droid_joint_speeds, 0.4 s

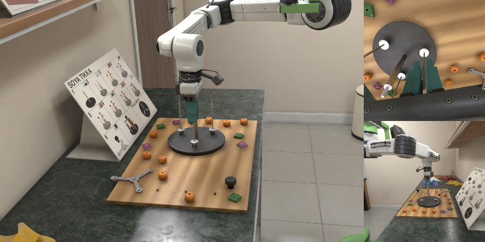R joints 36 87 -100 109 -97 82 -104, 718 133 955, 0 0 -100, 4 100 0, 13. Torso joints 457. Base. Camera 475 1347 1494, 20 -89 -41, -98 -20 -6

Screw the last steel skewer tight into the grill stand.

[0.00, 0.00, 0.00, 0.00, 0.00, 0.00, -0.05, 1.00, 0.000, 0.000, 0.000, 0.000]
